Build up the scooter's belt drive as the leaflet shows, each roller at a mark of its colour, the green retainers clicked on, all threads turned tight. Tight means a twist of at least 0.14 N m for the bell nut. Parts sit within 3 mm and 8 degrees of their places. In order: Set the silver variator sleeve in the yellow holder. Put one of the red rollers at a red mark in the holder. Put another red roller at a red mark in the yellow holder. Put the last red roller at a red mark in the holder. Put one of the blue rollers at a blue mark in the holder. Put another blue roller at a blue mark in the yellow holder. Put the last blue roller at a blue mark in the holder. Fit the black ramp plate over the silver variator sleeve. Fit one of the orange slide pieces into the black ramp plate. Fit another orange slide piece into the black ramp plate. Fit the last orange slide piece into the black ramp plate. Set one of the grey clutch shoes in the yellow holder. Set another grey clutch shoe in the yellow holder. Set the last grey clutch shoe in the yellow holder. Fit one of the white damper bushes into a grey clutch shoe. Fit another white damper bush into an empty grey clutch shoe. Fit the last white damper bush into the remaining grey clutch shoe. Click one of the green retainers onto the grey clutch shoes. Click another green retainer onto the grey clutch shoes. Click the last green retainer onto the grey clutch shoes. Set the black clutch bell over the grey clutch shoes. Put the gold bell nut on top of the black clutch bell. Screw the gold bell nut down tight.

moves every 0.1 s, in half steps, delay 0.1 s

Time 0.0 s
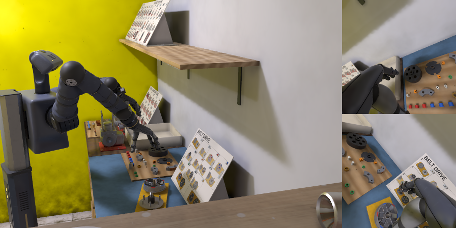C514 R465642654500600500581500559096t515488623i521606624m504606625r487607622l472604602e406544591 L440627743500600500419500441096t515512623i521394624m504394625r487393622l472396602e370591791

hold
R504504504500496498500e508516488 L498492504500502500500
R510510512502490496500e520532476 L494478512500506500500
R520518526506484490500 L486458522502512498500
R532526542508476484500 L480438530502516496500
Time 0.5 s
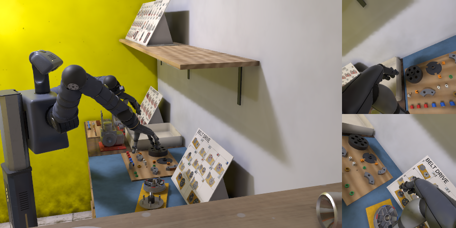C514 R467644657504600502576496564096t515488623i521606624m504606625r487607622l472604602e410551587 L439622746501600501417501445096t515512623i521394624m504394625r487393622l472396602e367589793

R541528556510474478500 L474424536502520494500
R545526564512474474500 L468416536504522494500
R547522572516478470500 L462412534506524492500
R547518576518484468500 L456412530506524490500e442470529
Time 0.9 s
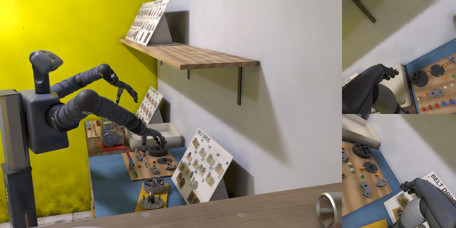C514 R477650671521597513560477576096t515488623i521606624m504606625r487607622l472604602e424577578 L432604753506600503409507459096t515512623i521394624m504394625r487393622l472396602e356584800

R547508580518490466500 L452414528508524488500e440472527
R545502584520494466500 L450414524510524488500e442474523
R541496582520498468500 L450422520510522488500
R537492574518504472500 L452430516508520488500
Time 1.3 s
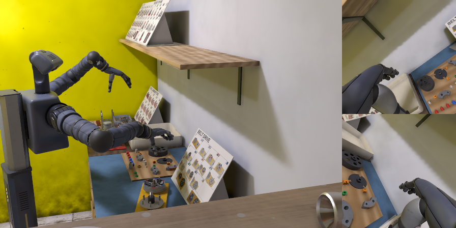C514 R488651690542586528548453574096t515488623i521606624m504606625r487607622l472604602e433616581 L422586759517598508404518477096t515512623i521394624m504394625r487393622l472396602e343578805

R527490558514506480500 L460446512508516490500
R514494538510504486500 L472466508506510494500
R506496520506502492500 L486482502502506496500
hold
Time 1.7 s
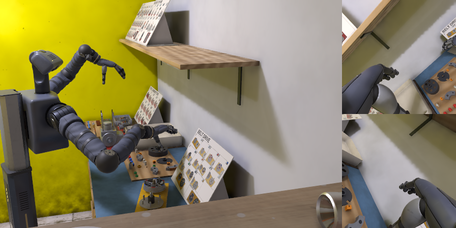C514 R492649699552579533544442569096t515488623i521606624m504606625r487607622l472604602e434634589 L416577761523597510404525487096t515512623i521394624m504394625r487393622l472396602e337577807

hold
hold
hold
R500494500 L498496500
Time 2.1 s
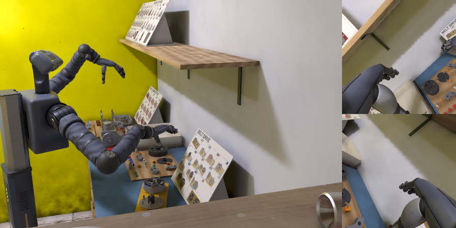C514 R492649699552579533544442568096t515488623i521606624m504606625r487607622l472604602e434634589 L416577761523597510404524487096t515512623i521394624m504394625r487393622l472396602e337577807

R500482500e500478498 L498484500e498482500
R500468500e500462498 L500468500e498464500
R498454500e500454498 L500454500e500454500
R498446500e502452498 L498446500e502452498
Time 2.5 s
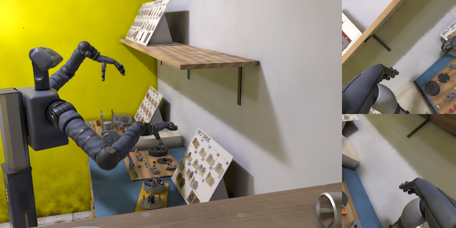C514 R492642699552579533544442568096t515488623i521606624m504606625r487607622l472604602e435627589 L416571761523597510404524487096t515512623i521394624m504394625r487393622l472396602e337571807

R500448500e502452498 L500448500e502452498
R500456500e500456500 L500456500e502456498
R500456500e500458500 L500458500e500456500
R500456500e500458500 L500458500e500456500
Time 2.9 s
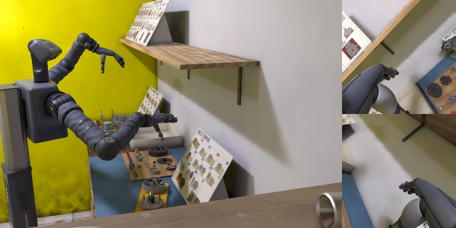C514 R492631699552579533544442568096t515488623i521606624m504606625r487607622l472604602e435617589 L416560761523597510404524487096t515512623i521394624m504394625r487393622l472396602e337560807

R500458500e500458500 L500458500e500458500
R500466500e498462500 L498464500e500462502
R500480500e496472500 L500478500e498472502
hold
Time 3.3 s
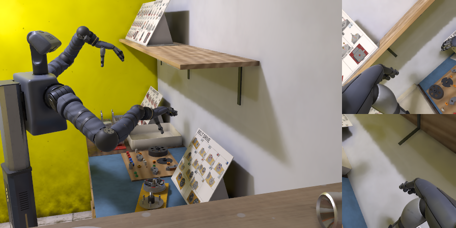C514 R492624699552578533544442568096t515488623i521606624m504606625r487607622l472604602e435609589 L416552760523597510404524487096t515512623i521394624m504394625r487393622l472396602e337552807

hold
hold
hold
hold
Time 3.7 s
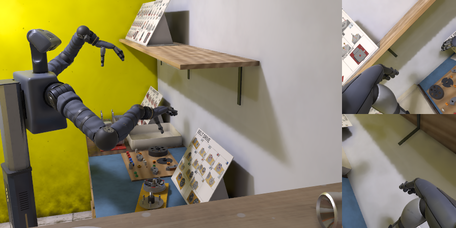C514 R492624699552579533544442568096t515488623i521606624m504606625r487607622l472604602e434609589 L416553761523597510404524487096t515512623i521394624m504394625r487393622l472396602e337552807

Rm500499500
Ri498500500m500488501r500494501l500499500
R500498500i496500500m500457488r500467498l502482507
Ri495500500m502442464r502438474l505451500
Rm502457455r502445453l507438474
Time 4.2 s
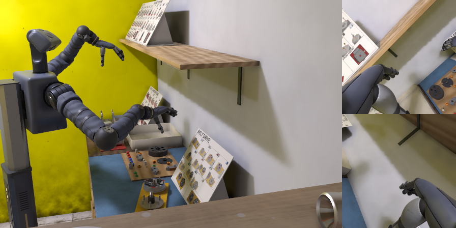C514 R492624699552579533544442568087t515488623i518605624m504575620r487584622l473593607e435608589 L416553761523597510404524487096t515512623i521394624m504394625r487393622l472396602e337552807

Ri498500500m502481466r503470452l505457455 L498500500
Rl503485459
Rm500498493l500499480
Rm500499495l501500494
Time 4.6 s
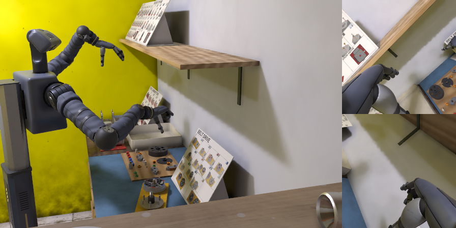C514 R492624699552579533544442568072t515488623i516605624m506544579r490540571l479539563e435608589 L416553761523597510404524487096t515512623i521394624m504394625r487393622l472396602e337552807

R492506502498502502500t500507501i500493501r500501496l500500498
R478522508496506510500t500512501i500489501
R466534514492510518500t500513501i500487501
R460540518488512524500t500513500i500486500
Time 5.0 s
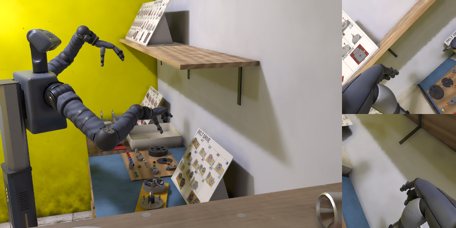C514 R489628700549582530549446568058t515497624i516596625m506543574r490540567l478539560e435612592 L416553760523597510404524487096t515512623i521394624m504394625r487393622l472396602e337552807

R460544518488510528500t500513500i500486500
R460546516490508528500t500513500i500487500
R460546514492508524500t500513500i500487500
R460548514494508520500t500511500i500495500
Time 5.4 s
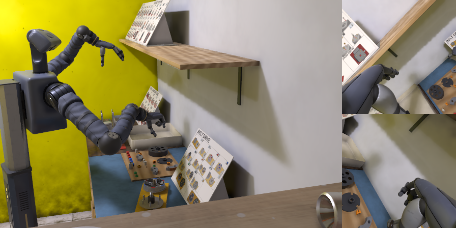C514 R480638703534592520563463568034t515512624i516579625m506543574r490540566l478539560e436619599 L416553761523597510404524487096t515512623i521394624m504394625r487393622l472396602e337552807

R460548512494510516500t500508500i500495500
R458550512496510516500t500501500i500497500
R458550512496510514500i500499500
R458550510496512512500t501509498i501490498m500500499r500500499l501500499
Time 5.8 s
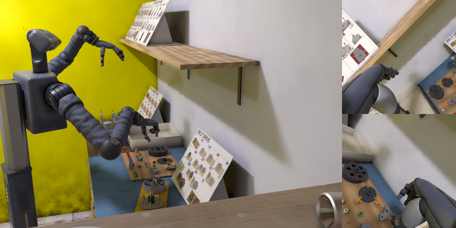C514 R470649706522596514572474564022t515520624i516573625m506543574r490540566l478539560e434627605 L416553761523597510404524487096t515512623i521394624m504394625r487393622l472396602e337552807

R456546508496514512500t500502500i499499500m500501500r501500500l501500500
R454546508496514512500t500509499i500492499m500500499r500500499l501500499
R454544510496516510500t499497501i499503501m500500501r500500501l500500501
R452544510494516512500l500501500e480536532
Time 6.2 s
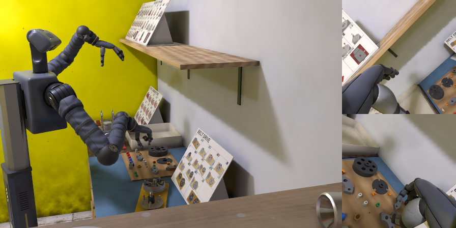C514 R460659707515598510581482556014t515526624i516567625m506543573r490540566l479539559e429636611 L416553761523597510404524487096t515512623i521394624m504394625r487393622l472396602e337552807

R450542508494518512500e480534534
R452540508494520512500
R452540508494518512500r500500499
R454542506494518512500l500499500
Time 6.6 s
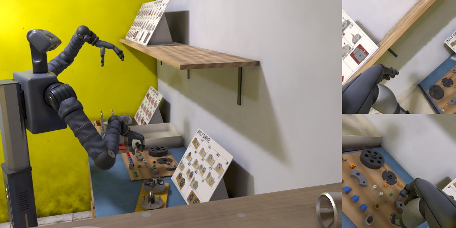C514 R449669709507600504589492545019t515523625i515571625m506543574r490540567l479540559e424644618 L416553761523597510404524487096t515512623i521394624m504394625r487393622l472396602e337552807

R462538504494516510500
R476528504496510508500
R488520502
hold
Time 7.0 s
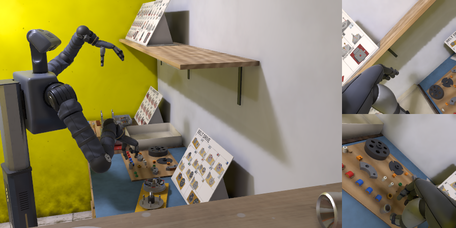C514 R442676710500600500593500536019t515522625i515571625m506543574r490540566l478539559e419648622 L416553761523597510404524487096t515512623i521394624m504394625r487393622l472396602e337552807

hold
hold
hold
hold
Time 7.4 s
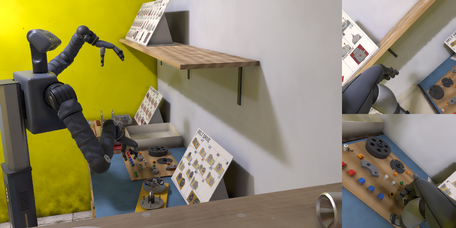C514 R442677710500600500593500537019t515522625i515571625m506543574r490540566l478539559e419648622 L416553761523597510404524487096t515512623i521394624m504394625r487393622l472396602e337552807

R508482502
R520466506
R544468512500498500500
R564482517
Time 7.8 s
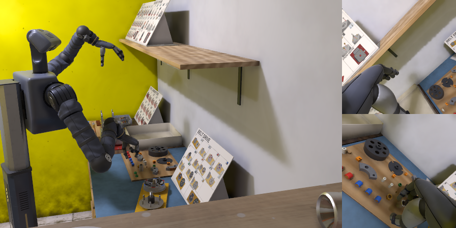C514 R445672711500600500593500537019t515522625i515571625m506543574r490540566l478539559e422646624 L416553760523597510404524487096t515512623i521394624m504394625r487393622l472396602e337552807

R566492517500496500500e532480514
R554496513
R540496508500498500500
R524496506
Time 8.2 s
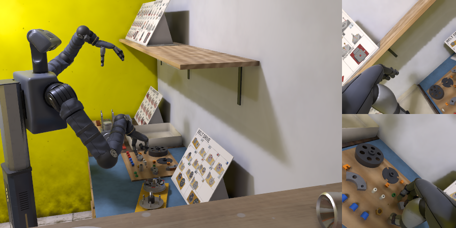C514 R458670714500600500592500539019t515522625i515571625m506543574r490540566l478539559e428643627 L416553761523597510404524487096t515512623i521394624m504394625r487393622l472396602e337552807

R510498504
hold
hold
hold
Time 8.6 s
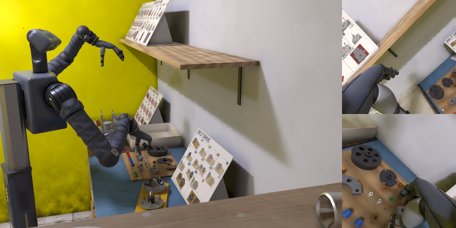C514 R460670715500600500592500539019t515522625i515571625m506543574r490540566l478539559e428643627 L416553761523597510404524487096t515512623i521394624m504394625r487393622l472396602e337552807

R494508478500502500500
R488516458500504500500
R486520448
R486520450500504500500
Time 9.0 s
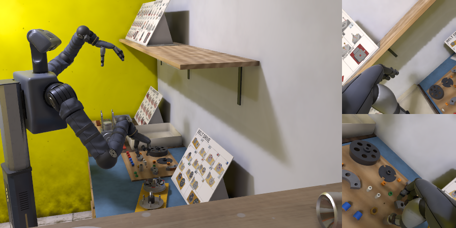C514 R458673708500600500593500538019t515522625i515571625m506543574r490540566l478539559e426643620 L416553761523597510404524487096t515512623i521394624m504394625r487393622l472396602e337552807

R490522466
R494520484
R498512496
hold
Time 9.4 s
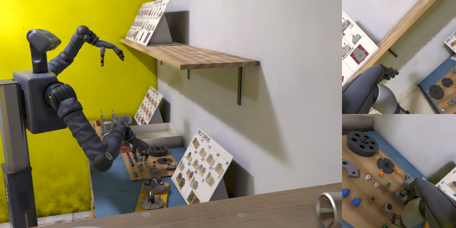C514 R457677703500600500593500536019t515522625i515571625m506543574r490540566l478539559e423642614 L416553761523597510404524487096t515512623i521394624m504394625r487393622l472396602e337552807

hold
hold
R498518506
R498534510
R498536508
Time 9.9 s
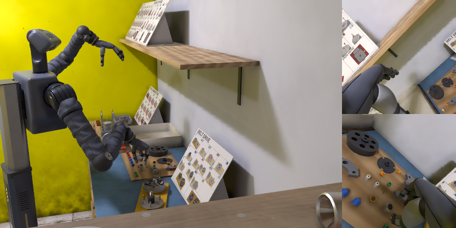C514 R457680704500600500593500536019t515522625i515571625m506543574r490540566l478539559e422643615 L416553760523597510404524487096t515512623i521394624m504394625r487393622l472396602e337552807

R498528502
R498514500
hold
R500500500
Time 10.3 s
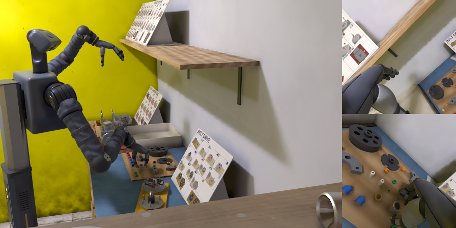C514 R456684704500600500593500536019t515522625i515571625m506543574r490540566l478539559e421644615 L416553761523597510404524487096t515512623i521394624m504394625r487393622l472396602e337552807

Rt501506500i500495500
hold
Rt500506500i500495500
Rt500505500i500495500
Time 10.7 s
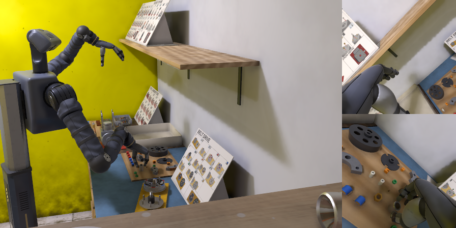C514 R456684704500600500593500536012t515528625i515566626m506543574r490540566l478539559e421644615 L416553761523597510404524487096t515512623i521394624m504394625r487393622l472396602e337552807

Rt500504500i500495500
Rt500504500i500494500
Rt500503499i500496499
Rt500507498i501493498m500500498r500500498l501501498
